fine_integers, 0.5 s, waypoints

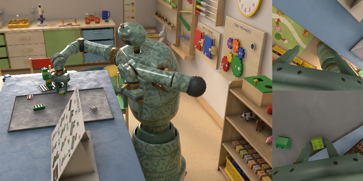R 481 -369 28, 0 0 -100, 70 -71 0, 45. L 393 299 163, 0 0 -100, 0 -100 0, 110. Base. Camera 1141 1390 893, -52 -74 -43, -82 58 0
48140,-36928,2762,-29008,-11954,-21,4456,39305,29945,16330,31410,13,-15,11000,0,0,0

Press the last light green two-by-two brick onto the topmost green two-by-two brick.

48126,-36946,2836,-29009,-11962,-35,2069,39305,29946,16329,31412,6,-7,11000,0,-13,1
